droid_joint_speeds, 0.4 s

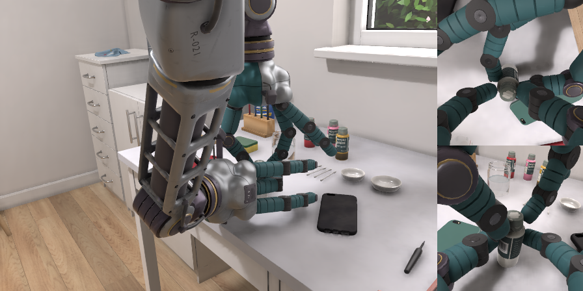R joints 6 92 14 85 -18 -60 49, 888 160 55, 88 39 -27, 43 -90 11, 27, tips 0 -28 231, 37 125 233, 0 27 233, -37 125 232. L joints 6 75 13 51 -38 59 -6, 893 163 100, 0 -1 -100, -91 42 0, 28, tips 0 24 232, 37 -164 206, 0 -32 235, -37 -164 206. Torso joints 187. Camera 358 -482 440, 52 79 -34, 82 -57 -6

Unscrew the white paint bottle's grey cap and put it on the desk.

[0.00, 0.00, 0.00, 0.00, 0.00, 0.00, 0.00, 0.94, 0.000, 0.000, 0.000, 0.000, 0.000, 0.000, 0.000, 0.000, 0.000, 0.000, 0.000, 0.000, 0.00, 0.00, 0.00, 0.00, 0.00, 0.00, 0.00, 0.97, 0.000, -0.071, -0.038, 0.000, 0.032, 0.028, 0.000, 0.125, -0.059, 0.000, 0.032, 0.028, 0.000]
